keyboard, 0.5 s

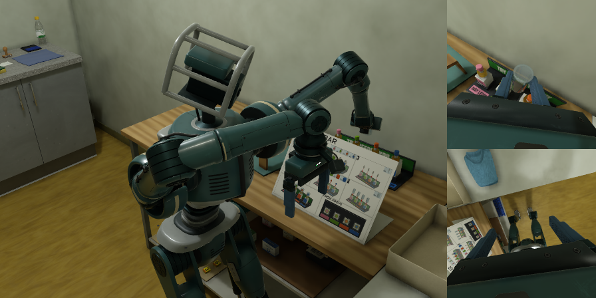R 164 628 843, 0 100 0, -73 0 -69, 110. L 550 862 1647, 35 53 77, 91 1 -42, 36. Base. Camera 1073, -2 50 87, 100 4 0

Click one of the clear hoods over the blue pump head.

L> d27 r6 s20 e22 x10
